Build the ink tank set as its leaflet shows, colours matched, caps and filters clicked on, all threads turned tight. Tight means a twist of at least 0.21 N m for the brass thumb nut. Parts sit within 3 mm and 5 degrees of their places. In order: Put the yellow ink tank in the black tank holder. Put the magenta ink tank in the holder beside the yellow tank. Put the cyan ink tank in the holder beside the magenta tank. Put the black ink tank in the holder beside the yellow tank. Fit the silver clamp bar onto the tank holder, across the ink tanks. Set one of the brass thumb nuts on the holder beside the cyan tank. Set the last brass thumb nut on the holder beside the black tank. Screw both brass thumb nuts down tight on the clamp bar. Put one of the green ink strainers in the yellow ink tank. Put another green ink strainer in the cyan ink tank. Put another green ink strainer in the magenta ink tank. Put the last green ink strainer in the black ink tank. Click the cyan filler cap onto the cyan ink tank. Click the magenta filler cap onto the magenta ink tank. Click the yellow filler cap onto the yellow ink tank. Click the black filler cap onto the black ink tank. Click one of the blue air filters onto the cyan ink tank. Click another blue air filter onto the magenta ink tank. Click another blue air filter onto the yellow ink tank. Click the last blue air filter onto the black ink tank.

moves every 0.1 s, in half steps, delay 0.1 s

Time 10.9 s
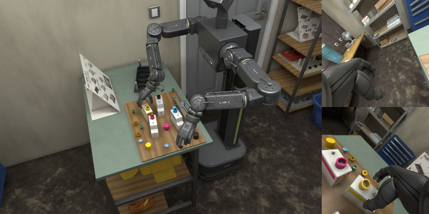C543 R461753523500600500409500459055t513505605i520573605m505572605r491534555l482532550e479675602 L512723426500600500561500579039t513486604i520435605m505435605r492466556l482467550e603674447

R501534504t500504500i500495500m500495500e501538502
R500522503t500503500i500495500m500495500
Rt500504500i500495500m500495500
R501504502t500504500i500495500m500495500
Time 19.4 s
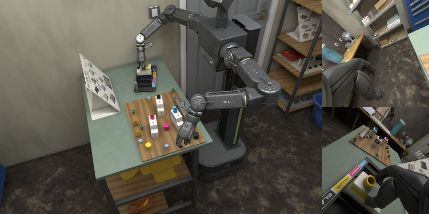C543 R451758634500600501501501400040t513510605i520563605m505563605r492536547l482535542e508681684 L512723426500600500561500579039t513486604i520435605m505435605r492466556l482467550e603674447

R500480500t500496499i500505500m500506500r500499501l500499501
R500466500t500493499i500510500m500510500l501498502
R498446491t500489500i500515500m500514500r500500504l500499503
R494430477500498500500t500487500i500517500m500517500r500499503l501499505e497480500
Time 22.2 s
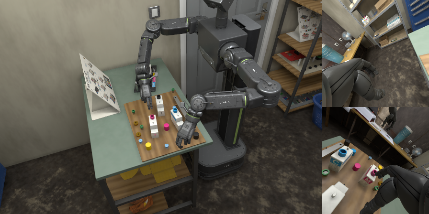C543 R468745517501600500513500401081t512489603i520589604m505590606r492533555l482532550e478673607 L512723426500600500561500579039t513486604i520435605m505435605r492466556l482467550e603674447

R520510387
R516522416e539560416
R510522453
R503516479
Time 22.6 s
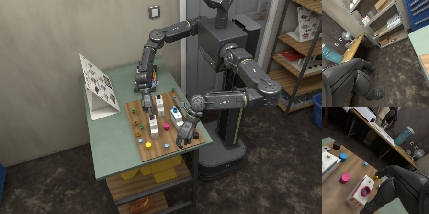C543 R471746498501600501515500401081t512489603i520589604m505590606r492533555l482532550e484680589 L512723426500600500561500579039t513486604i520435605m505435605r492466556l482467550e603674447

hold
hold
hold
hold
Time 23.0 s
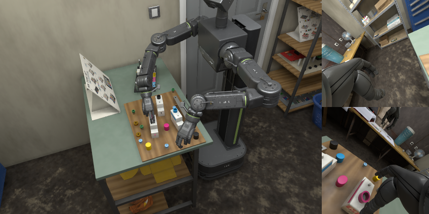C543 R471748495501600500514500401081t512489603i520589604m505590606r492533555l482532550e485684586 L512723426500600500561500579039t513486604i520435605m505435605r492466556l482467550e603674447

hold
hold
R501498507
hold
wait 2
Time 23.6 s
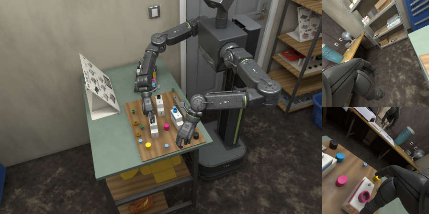C543 R471748495501600500514500401081t512489603i520589604m505590606r492533555l482532550e485684587 L512723426500600500561500579039t513486604i520435605m505435605r492466556l482467550e603674447

hold
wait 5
R503516503
R504532505e507538499
R505546503e512552498
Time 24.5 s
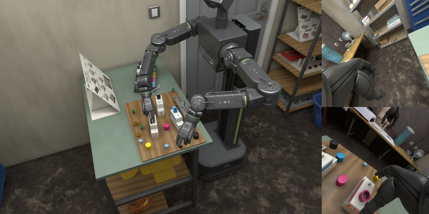C543 R471749495501600500514500401081t512489603i520589604m505590606r492533555l482532550e485684587 L512723426500600500561500579039t513486604i520435605m505435605r492466556l482467550e603674447

R504548505e513560500
R504544505
R504536505
hold
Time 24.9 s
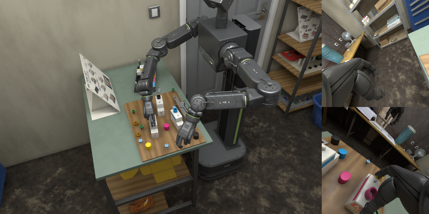C543 R471756495501600500514500401081t512489603i520589604m505590606r492533555l482532550e486692587 L512723426500600500561500579039t513486604i520435605m505435605r492466556l482467550e603674447

R503510503
hold
hold
hold
Rt500503501i500497501m500497500
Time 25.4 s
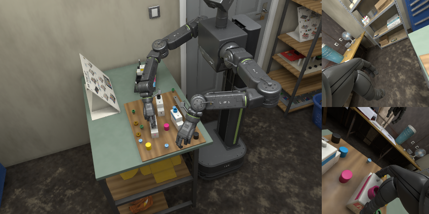C543 R471759496501600500514500401081t512489603i520589604m505590606r492533555l482532550e487694587 L512723426500600500561500579039t513486604i520435605m505435605r492466556l482467550e603674447

Rt500505501i500495501m500495500
Rt500501500i501500500
Rt500499500i500501500m500496500
Rt500510502i500495501m500498500
Rt501526503i499486503m500491500r500501498l500501498
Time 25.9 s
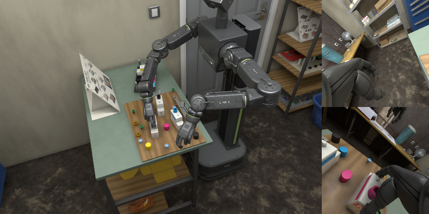C543 R471759495501600500514500401081t512490603i520589604m505585605r492533555l482532550e487694587 L512723426500600500561500579039t513486604i520435605m505435605r492466556l482467550e603674447

Rt501541501i499480503m500484500r500500497l501500498
Rt502545499i499478503m500481499l501501498
Ri499478503r500500498l501501498
Ri499479503r500500498
Ri499479502r500500498l500500498
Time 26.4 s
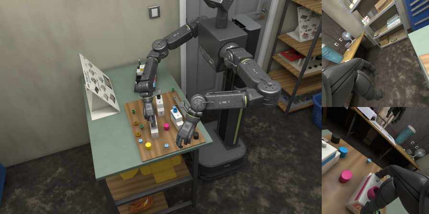C543 R471758495501600499514499401080t512492604i520586605m505583606r492534552l483534547e487694587 L512723426500600500561500579039t513486604i520435605m505435605r492466556l482467550e603674447

R501502504
Ri499480502r499500498l500500498
hold
Ri499480502r500501498l500500498
R501498504
R501484504e500502503
R501462504e495498507
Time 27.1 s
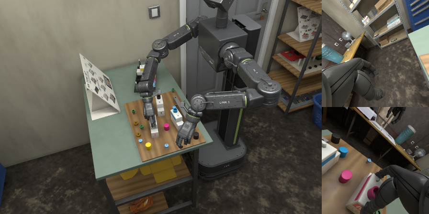C543 R471758496501600499514499401080t512492604i520586605m505583606r492534548l482534544e487694587 L512723426500600500561500579039t513486604i520435605m505435605r492466556l482467550e603674447

R503428503i498480502r499501499l500501499e490490513
R503398503
R503376503
R500364503
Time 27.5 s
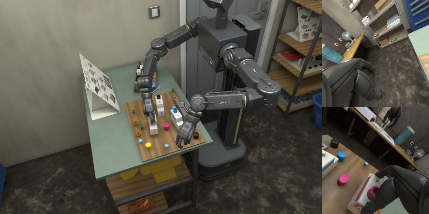C543 R471748496501600500514500401080t512492604i520585605m505583606r491535548l482534543e486693589 L512723426500600500561500579039t513486604i520435605m505435605r492466556l482467550e603674447

R503368503
R503384503
R503418503
hold
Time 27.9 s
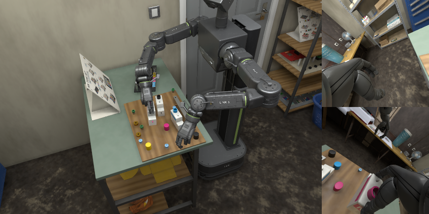C543 R471729496500600500514500401080t512492604i520585605m505583606r491535547l482535543e483684591 L512723426500600500561500579039t513486604i520435605m505435605r492466556l482467550e603674447

Rt504545499i499481502r500501499l500501500
hold
hold
hold
B497502500
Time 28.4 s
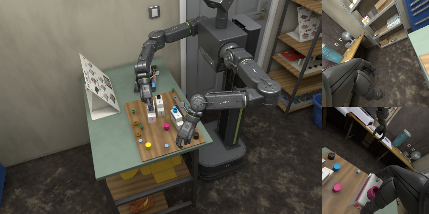C543 R471725496501600500514500401080t512492604i520585605m505583606r491536547l481535542e483681591 L512723426500600500561500579039t513486604i520435605m505435605r492466556l482467550e603674447

B489508500
B476516501
B464523501
B455529502
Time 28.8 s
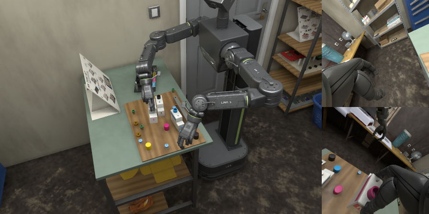C543 R475726494501600500514499401080t512492604i520585605m505583606r491536547l481536542e488681589 L516723425501600500561500579039t513486604i520435605m505435605r492466556l482467550e608673446

B449533502
B447535502
B449534501
B454531501
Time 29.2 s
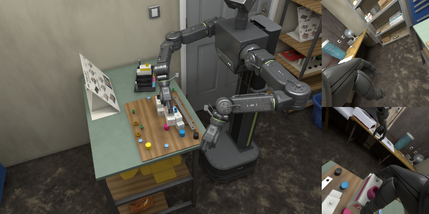C543 R500725487500600500515500401080t512492604i520585605m505583606r491536547l481536542e511681583 L542723418500600500560500580039t513486604i520435605m505435605r492466556l482467550e632673440

B462525501
B473517501
B486509501
hold
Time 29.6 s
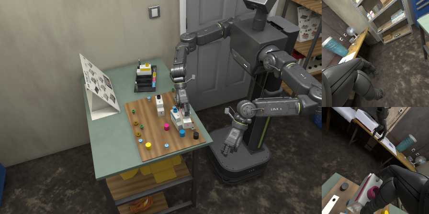C543 R519725482500600500515500401080t512492604i520585605m505583606r491536547l481536542e529681578 L561723413500600500560500580039t513486604i520435605m505435605r492466556l482467550e651675435

hold
hold
hold
hold
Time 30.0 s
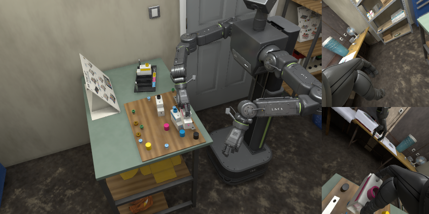C543 R519726482501600500515500401080t512492604i520585605m505583606r491536547l481536542e530681577 L561723413500600500560500580039t513486604i520435605m505435605r492466556l482467550e652675434

hold
hold
hold
hold
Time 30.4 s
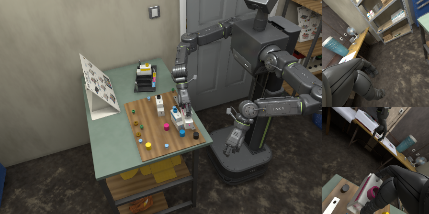C543 R520725482500600500515500401080t512492604i520585605m505583606r491536547l481536542e530681577 L562723412500600500560500580039t513486604i520435605m505435605r492466556l482467550e652674434

Rt505545498i498482502
hold
hold
hold
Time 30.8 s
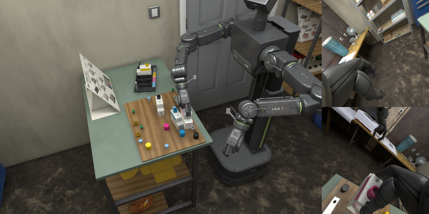C543 R520725482501600500515500401079t514492604i520586605m505583606r491536547l481536542e530681577 L561723412500600500560500580039t513486604i520435605m505435605r492466556l482467550e652674434

R492498522500506500500t501545498
R483498542500514500500
R468498574500526500500
R455498600500534500500
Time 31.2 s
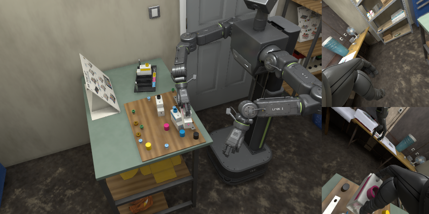C543 R519725483500600500513500401079t514493604i520586605m505583606r491536547l481536542e529681579 L561723412500600500560500580039t513486604i520435605m505435605r492466556l482467550e652674434

R445498621500542500500e469482622
R439498634500546500500t500545498i500482502m500482499e475478630
R436498639500550500500e484476631
R436498642500550500500e493478629
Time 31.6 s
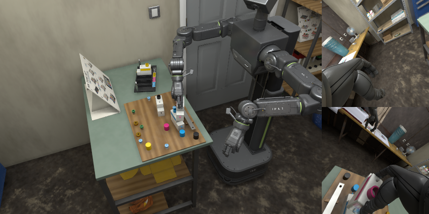C543 R511725500500600500493500400079t513493604i520586605m505583606r491536547l481536542e524679597 L561723413500600500560500580039t513486604i520435605m505435605r492466556l482467550e652674434

R434498643502550499500
R434498643502550499500
R434498643502550499500
R434498643500552500500t504545498
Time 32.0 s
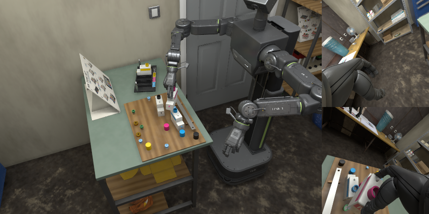C543 R501725521500600499467499406079t511493604i521586605m505583606r491536547l481536542e524676616 L561723412500600500560500580039t513486604i520435605m505435605r492466556l482467550e652674434

R434500643500552500500e525496602
R434500643500552500500e528494593
R434500643502550499500e532494588
R434500643502550499500e534494581
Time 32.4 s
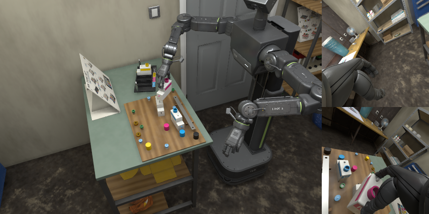C543 R491725542500600499443499418079t512493604i521586605m505583606r491536547l481536542e527675633 L561723413500600500560500580039t513486604i520435605m505435605r492466556l482467550e652674434

R434498643500550500500
R434498643501550502500
R434498643501550502500
R433498642503550500500
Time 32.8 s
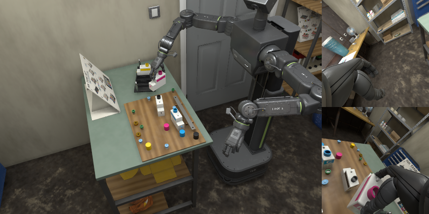C543 R480726564500600499423499436079t512493604i521586605m505583606r491536547l481536542e533675646 L561723413500600500560500580039t513486604i520435605m505435605r492466556l482467550e652674434

R433500642502552499500
R433500642500552500500e526500538
R434500643501552502500e527496535
R436498642501550502500
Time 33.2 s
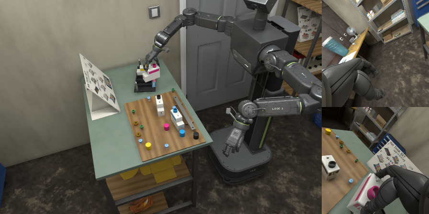C543 R470726585501600499409500459079t512493604i521586605m505583606r491536547l481536542e538676654 L561723413500600500560500580039t513486604i520435605m505435605r492466556l482467550e652674434

R436500642501550502500
R438504638501550502500
R444528620501544502500
R454558598501536502500t504545498i498482502
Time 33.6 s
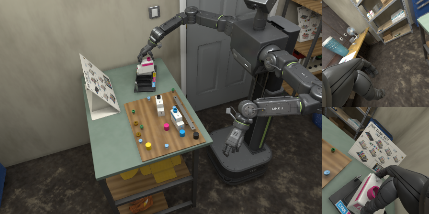C543 R460726607500600499401500484079t512493604i521586605m505583606r491536547l481536542e541675658 L561723413500600500560500580039t513486604i520435605m505435605r492466556l482467550e652674434

R470588564
R485606536500512500500
R496606514e489532483
R503594503e487524482
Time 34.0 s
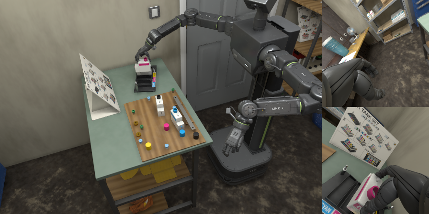C543 R453737619500600500400500500079t513493604i520586605m505583606r491536547l481536542e541679658 L561723413500600500560500580039t513486604i520435605m505435605r492466556l482467550e652674434

R503564500501500502500e491520486
Re491510489
hold
hold
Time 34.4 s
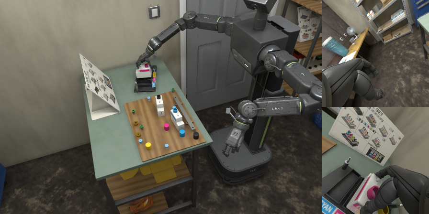C543 R453749620500600500400500501079t513493604i520586605m505583606r491536547l481536542e540683656 L561723413500600500560500580039t513486604i520435605m505435605r492466556l482467550e652674434

hold
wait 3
R503498497t502545498i499483502
hold
hold
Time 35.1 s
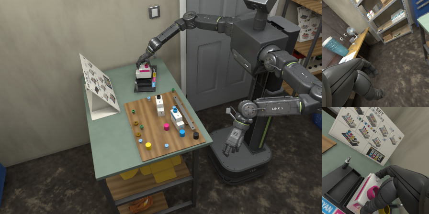C543 R453749619500600500400500501079t513493604i520586605m505583606r491536547l481536542e540683656 L561723413500600500560500580039t513486604i520435605m505435605r492466556l482467550e652674434

hold
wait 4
Rt501545498
hold
R503500503497500500500
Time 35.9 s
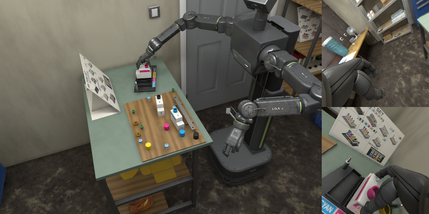C543 R453749619500600500400500501079t513493604i520586605m505583606r491536547l481536542e540683656 L561723413500600500560500580039t513486604i520435605m505435605r492466556l482467550e652674434

R499504506490500501500
R498506507487500500500
R498506507
hold
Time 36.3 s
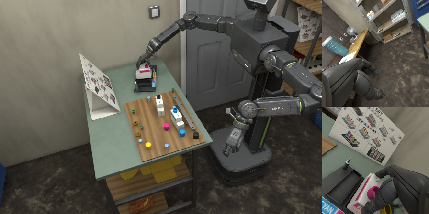C543 R453750620500600496400500501079t512493604i520586605m505583606r491536547l481536542e540683656 L561723413500600500560500580039t513486604i520435605m505435605r492466556l482467550e652674434

hold
R501498502
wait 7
R503502500498502501500
R503508500
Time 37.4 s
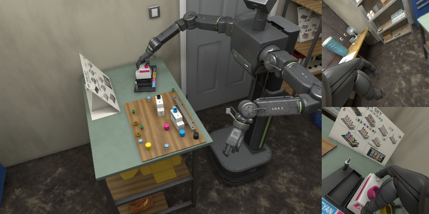C543 R453750620500600494400500501079t512493604i520586605m505584606r491536547l481536542e540684656 L561723413500600500560500580039t513486604i520435605m505435605r492466556l482467550e652674434

R503512500498502504500
R503512500
R503510500
R503508500
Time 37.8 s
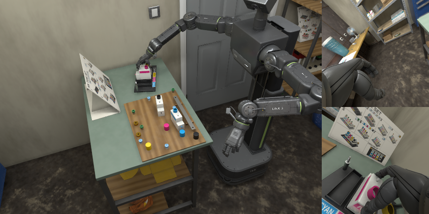C543 R453752620499600493400499502079t512493604i520586605m505584606r491536547l481536542e540684656 L561723413500600500560500580039t513486604i520435605m505435605r492466556l482467550e652674434

hold
hold
hold
hold
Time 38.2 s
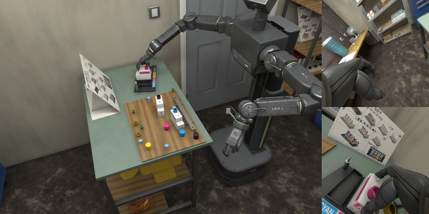C543 R453753620498600493400498502079t512493604i520586605m505584606r491536547l481536542e540685656 L561723413500600500560500580039t513486604i520435605m505435605r492466556l482467550e652674434

R501506502
R501512502t504545498i499484502m500481499
R501518502
R502516499
R502512499
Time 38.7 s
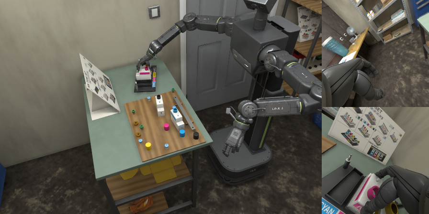C543 R453755620498600493400498502079t513493604i520586605m505584606r491536547l481536542e540686656 L561723413500600500560500580039t513486604i520435605m505435605r492466556l482467550e652674434

R503508500
hold
R501502502
hold
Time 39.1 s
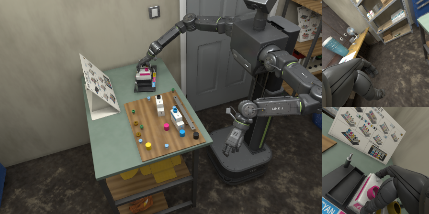C543 R453757620498600493400498502079t513493604i520586605m505584606r491536547l481536542e540686655 L561723413500600500560500580039t513486604i520435605m505435605r492466556l482467550e652674434

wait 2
Rt501523502i500492502m500490500
R501498502t500499500i500501500m500499500
Rm500501500
R503496500t500499500i500502499m500502500
R503494500m500502500
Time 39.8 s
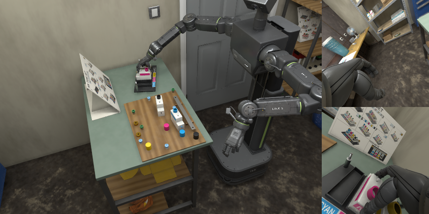C543 R453757620498600493400498502081t513490603i520587605m505585606r491536547l481536542e540687655 L561723413500600500560500580039t513486604i520435605m505435605r492466556l482467550e652674434

R503488500t500499500m500503500
R501478502m500502500
R503466500
R506444492500496500500m500501500
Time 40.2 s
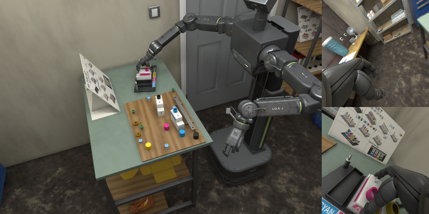C543 R453755620498600493400498502081t513489603i520585606m505588606r491536547l481536542e540686656 L561723413500600500560500580039t513486604i520435605m505435605r492466556l482467550e652674434

R513428478500490500500r500500501l500499501
R526434453502476499500i500504499m500502500r500498505l500499504
R538452427502462499500t500501500r500499504l500499503
R546476405502452499500r500499506l501498505e496488495
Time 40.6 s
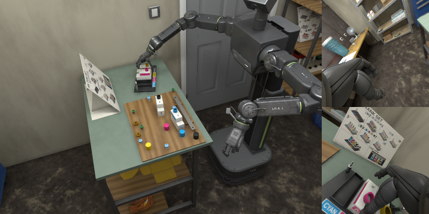C543 R455746616498600494400498495081t513489603i520586605m505589606r491535550l481534545e541683658 L561723413500600500560500580039t513486604i520435605m505435605r492466556l482467550e652674434

R549490397502448499500r500499504e491492489
R552496394502446499500r500499504l501499503e486494483
R554500393502444499500
R554498393500444500500l500500501
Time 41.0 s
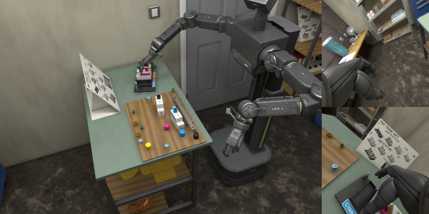C543 R462744600500600495405499468081t513490603i520588605m505589606r491534555l482533549e540681657 L561723413500600500560500580039t513486604i520435605m505435605r492466556l482467550e652674434

R554500393500444500500l500500501
R554500393500446500500
R552500394500446500500
R553500391500446500500e473500458
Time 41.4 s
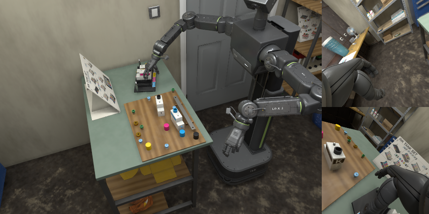C543 R470744583502600496418499442081t513490603i520588605m505589606r491534556l482533550e538682653 L561723413500600500560500580039t513486604i520435605m505435605r492466556l482467550e652674434

R554500393501446502500
R552500394501446502500
R552498394501446502500
R552500394500444500500
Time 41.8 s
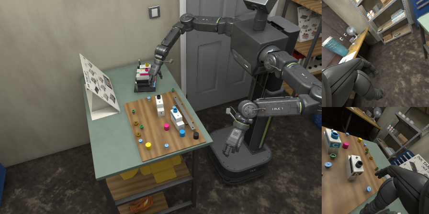C543 R478744567502600498438499421081t513490603i520588605m505589606r491534556l482533550e534682647 L561723413500600500560500580039t513486604i520435605m505435605r492466556l482467550e652674434

R554500393500444500500
R554500393498444501500
R555500394498446501500e473514421
R554500396500446503500e476512418
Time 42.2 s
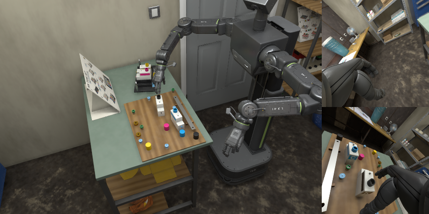C543 R485744550502600499464500407081t513490603i520588605m505589606r491534556l482533550e529684637 L561723413500600500560500580039t513486604i520435605m505435605r492466556l482467550e652674434

R554500396500446503500e478512411
R552500394500446503500
R552500394498446501500
R554500393498446501500
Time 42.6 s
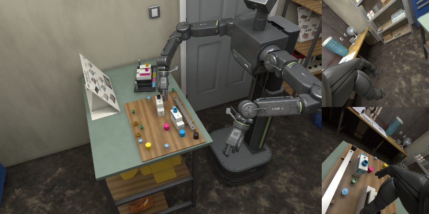C543 R493745534501600500492500400081t513490603i520589605m505590606r491534556l482533550e526686624 L561723412500600500560500580039t513486604i520435605m505435605r492466556l482467550e652674434

R554498396498446501500
R555500397500446503500
R552500402500450503500
R543512417500458503500e512516396
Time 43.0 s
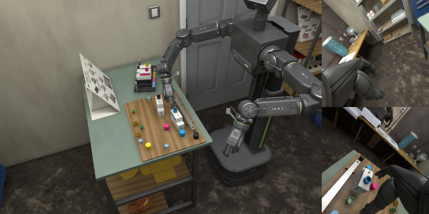C543 R501745517501600500521500402081t513490603i520589605m505590606r491534556l482533550e525690608 L561723412500600500560500580039t513486604i520435605m505435605r492466556l482467550e652674434

R534522438498468501500e515516418
R522522464498480501500
hold
hold
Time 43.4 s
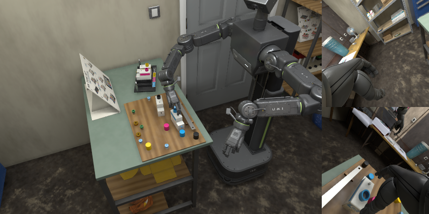C543 R506748507500600500537500407081t513490603i520589605m505590606r491534556l482533550e526692595 L561723412500600500560500580039t513486604i520435605m505435605r492466556l482467550e652674434

hold
hold
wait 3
R498498504
hold
